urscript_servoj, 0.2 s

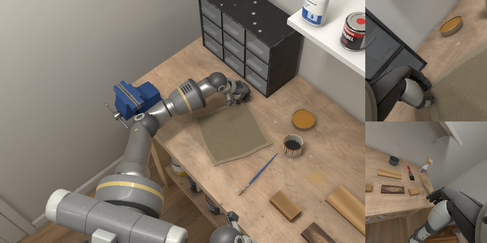R joints 132 22 -76 109 -99 103 -95, 535 18 338, 0 0 -100, 100 0 0, 81, tips 13 -10 103, 18 89 104, 3 90 105, -11 90 102, -24 88 86. L joints -5 64 41 73 63 -59 0, 446 733 14, 0 1 -100, -84 -54 -1, 18, tips 12 -23 105, 20 -53 105, 5 -55 105, -9 -34 56, -18 -33 50. Torso joints 201. Camera 475 -273 1444, -15 53 -84, 99 11 -11
servoj([2.2990, 0.3787, -1.3188, 1.9108, -1.7265, 1.7940, -1.6537]) # right
rq_move(0) # right
set_thumb([0.013, -0.010, 0.103]) # right
set_index([0.018, 0.089, 0.104]) # right
set_middle([0.003, 0.090, 0.105]) # right
set_ring([-0.011, 0.090, 0.102]) # right
set_little([-0.024, 0.088, 0.086]) # right
servoj([-0.0900, 1.1201, 0.7082, 1.2706, 1.0976, -1.0279, -0.0023]) # left
rq_move(197) # left
set_thumb([0.012, -0.023, 0.105]) # left
set_index([0.020, -0.053, 0.105]) # left
set_middle([0.005, -0.055, 0.105]) # left
set_ring([-0.009, -0.034, 0.056]) # left
set_little([-0.018, -0.033, 0.050]) # left
set_torso([0.201])

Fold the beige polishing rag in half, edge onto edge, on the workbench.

servoj([2.3004, 0.3766, -1.3186, 1.9089, -1.7264, 1.7947, -1.6539]) # right
servoj([-0.1012, 1.1085, 0.7203, 1.2798, 1.0943, -1.0298, -0.0049]) # left
rq_move(224) # left
set_thumb([0.013, -0.029, 0.105]) # left
set_index([0.020, -0.048, 0.105]) # left
set_middle([0.005, -0.051, 0.106]) # left
